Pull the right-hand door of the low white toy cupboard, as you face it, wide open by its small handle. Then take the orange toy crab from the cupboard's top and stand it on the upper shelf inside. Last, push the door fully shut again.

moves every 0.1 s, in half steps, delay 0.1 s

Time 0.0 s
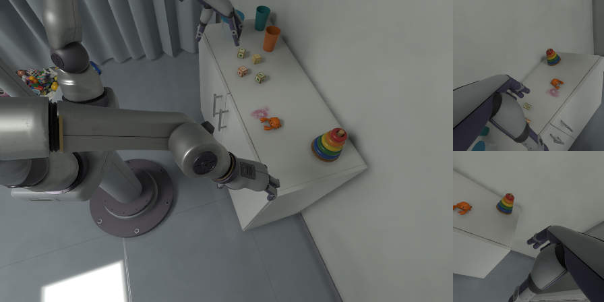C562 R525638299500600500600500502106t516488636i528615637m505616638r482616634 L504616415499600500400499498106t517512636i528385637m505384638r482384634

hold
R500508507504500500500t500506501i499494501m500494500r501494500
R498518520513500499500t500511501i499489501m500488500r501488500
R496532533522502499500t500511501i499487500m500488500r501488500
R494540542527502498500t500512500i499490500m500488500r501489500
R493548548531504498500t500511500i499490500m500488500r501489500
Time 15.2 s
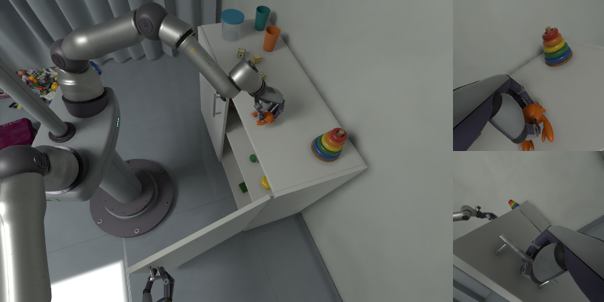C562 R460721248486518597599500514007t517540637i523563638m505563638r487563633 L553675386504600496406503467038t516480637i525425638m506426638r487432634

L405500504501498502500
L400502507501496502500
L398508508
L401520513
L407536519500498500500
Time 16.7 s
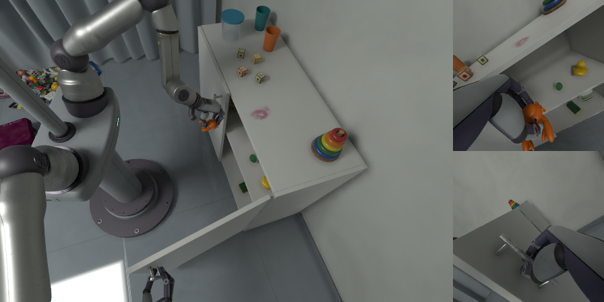C562 R460721248486518597599500514007t517540637i523563638m505563638r487563633 L502712400505600495407503463038t516480637i525425638m505426638r487432634

L498502501
hold
L500498500499498498500
L500500500
L500500500500500500500
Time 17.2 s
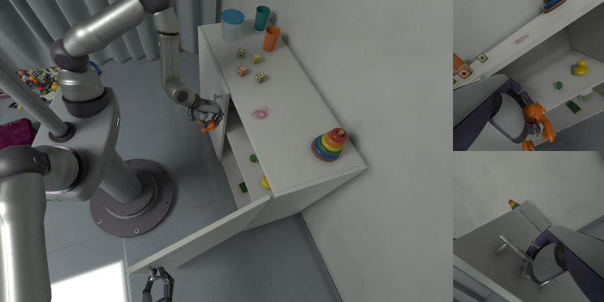C562 R460721248486518597599500514007t517540637i523563638m506563638r487563633 L502713400506600495408504462038t516480637i525425638m506426638r487432634

L509508499
L522520499
L536536498501498502500
L550548499
L560560500503498501500
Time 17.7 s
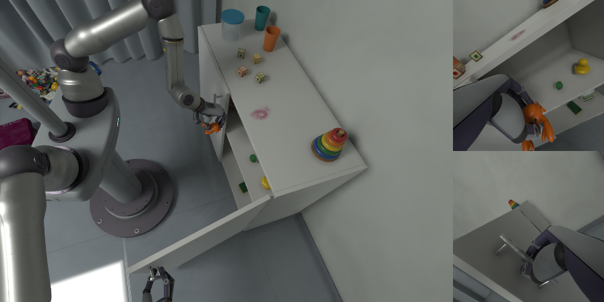C562 R460721248486518597599500514007t517540637i523563638m505563638r487563633 L509720400505600495408503461038t516480637i525425638m506426638r487432634

L569568504503496501500
L570572506501496502500
L573572511500496500500
L574574513502496499500
L570572513502496499500
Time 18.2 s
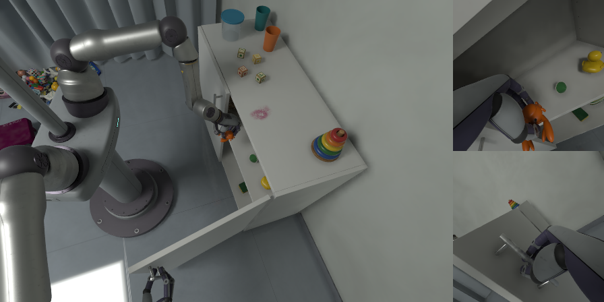C562 R460721248486518597599500514007t517540637i523563638m505563638r487563633 L528739402503600497409502458038t516480637i525425638m505426638r487432634

L571576515
L571574515501496497500
L572576517500496496500
L565570516
L555562515498498497500
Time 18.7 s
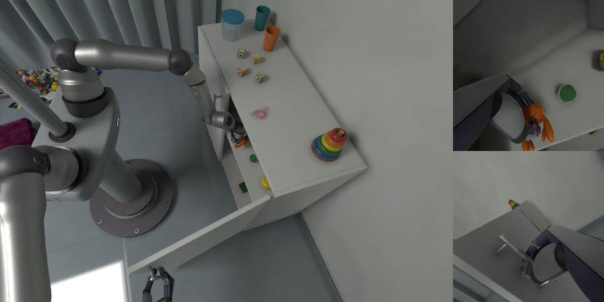C562 R460721248486518597599500514007t517540637i523563638m505563638r487563633 L547760407504600497410502456038t516480637i525425638m506426638r487432634

L545554514499496494500
L531544510
L514532504
L504524502
L500520500499500498500
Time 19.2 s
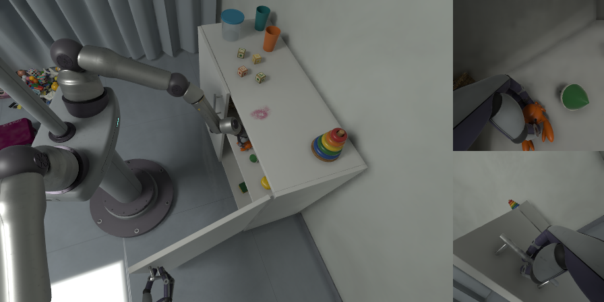C562 R460721248486518597599500514007t517540637i523563638m505563638r487563633 L553772409506600496411504454038t516480637i525425638m505426638r487432634

L499514498
hold
hold
L500500500
hold
hold
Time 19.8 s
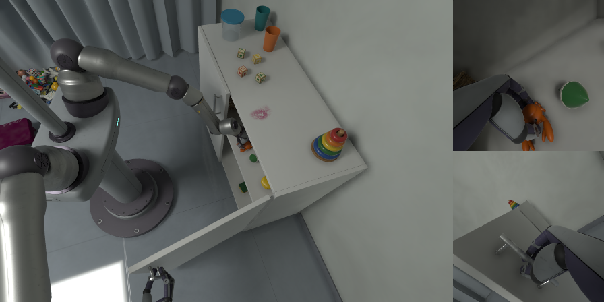C562 R460721248486518597599500514007t517540637i523563638m506563638r487563633 L553772409506600496411504454038t516480637i525425638m505426638r487432634

hold
Lt501485498i499510498m500505498
L500502500t500494499i500504499m500502499
L500504500t500501500i500499500m500499500
L499506498t500501500i500499500m500499500r500499500
Lt500502500i500498500m500498500r500497500
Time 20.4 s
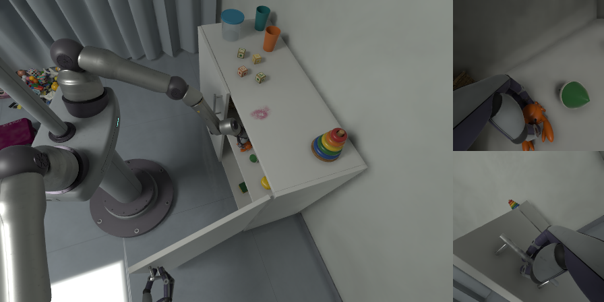C562 R460721248486518597599500514007t517540637i523563638m505563638r487563633 L554772409506600496411504454040t516481637i525424639m506425638r487432634

L497506499t500503500i500498500m500498500r500496500
Lt500505500i500496500m500495500r499494500
Lt501509500i501489499m500489499r499490500
Lt500510500i501492499r499489500
Lt501509500m500494500r499489500
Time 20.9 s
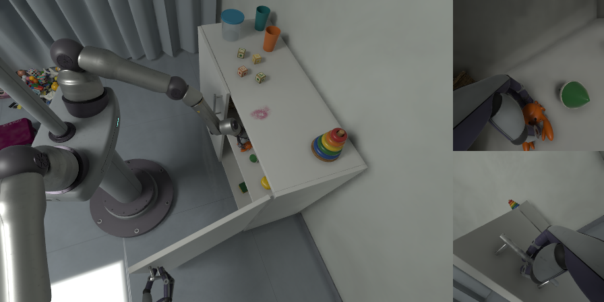C562 R460721248486518597599500514007t517540637i523563638m505563638r487563633 L553772409506600496411504454054t516485636i526414638m505415637r486421634

Lt500507500m500499500r499492500
Li500501500
L499504498
L499502498
hold
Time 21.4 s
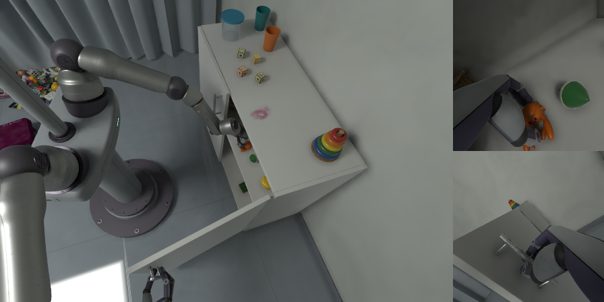C562 R460721248486518597599500514007t517540637i523563638m505563638r487563633 L553772409506600496411504454060t516490636i526414638m506413638r485413634

L500500500
L500498500t501501501
L500486500t501499501
L500470500t500496500
L494450497503500498500t500494500
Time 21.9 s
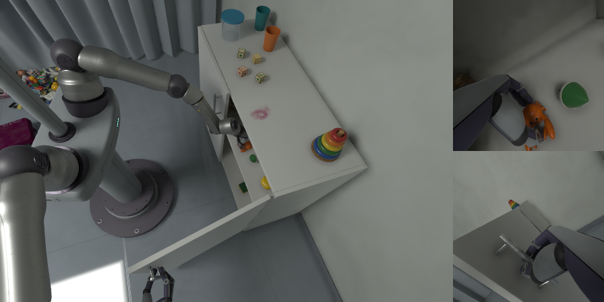C562 R460721248486518597599500514007t517540637i523563638m506563638r487563633 L553769409507600496411504454059t517490637i526414638m506413638r485413634

L482438492507500496500t500494499
L462430490507498496500t500496500
L443426484506498499500
L426426480505500501500
L422432480506500506500
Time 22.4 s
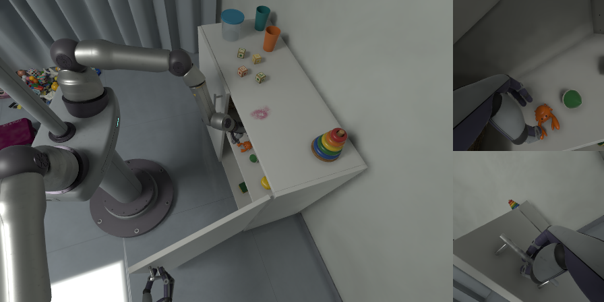C562 R460721248486518597599500514007t517540637i523563638m505563638r487563633 L539748405510600503412510454054t517484637i526414638m506413638r485413634

L418432482504498507500
L417430481502498508500
L421428483502500508500
L424426484502500508500
L429420488502500508500
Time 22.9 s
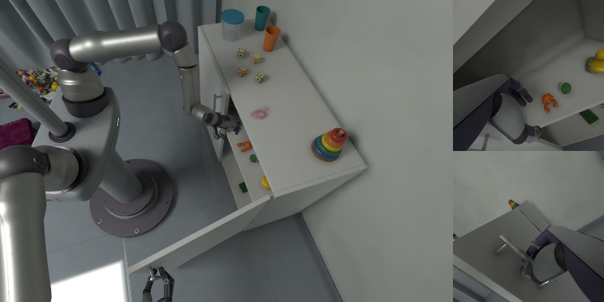C562 R460721248486518597599500514007t517540637i523563638m506563638r487563633 L518728399505600505412506454054t517484637i526414638m506413638r485413634

L435418491
L445418497
L457422502502500503500
L468432505
L481448506500500504500
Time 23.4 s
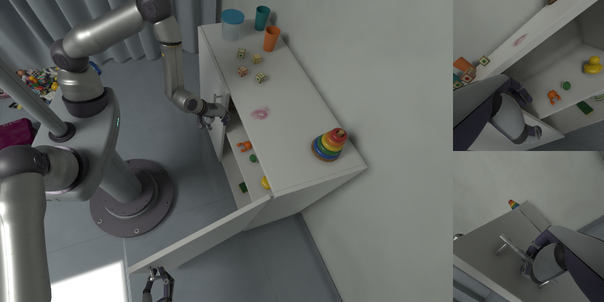C562 R460721248486518597599500514007t517540637i523563638m506563638r487563633 L505708399503600506411505454054t517484637i526414638m505413638r485413634

L490468506
hold
hold
hold
R494500510500498500500 L496482505
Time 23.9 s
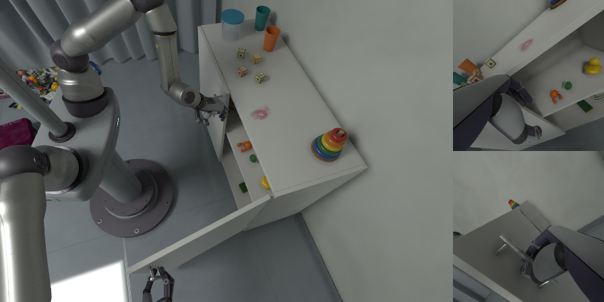C562 R460721248486518597599500514007t517540637i523563638m505563638r487563633 L505705400502600506411504454054t517484637i526414638m505413638r485413634

R487500521500494500500 L492462509
R480500534500492500500 L490442515499500503500
R478500542500492500500 L491432521
R473498553500490500500 L496420533499500503500
R471500558500488500500 L500416539497500502500
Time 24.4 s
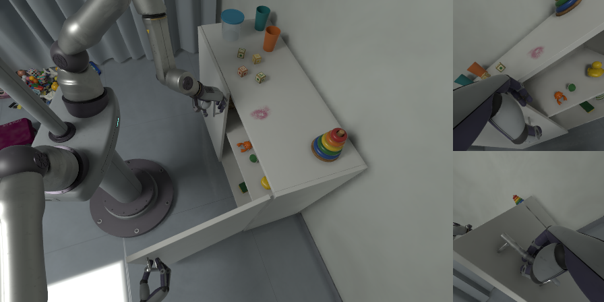C562 R453721259478517596598500522006t517541636i523563638m505563638r487563633 L503687406500600505411502454054t517484637i526414638m506413638r485413634

R469500571500486500500 L504410546
R470500580500486500500 L506416547497500502500
R469500591500488500500 L507426544496500500500
R473498598500488500500i500499500 L507436540
R476498603500490500500 L507448533497500499500
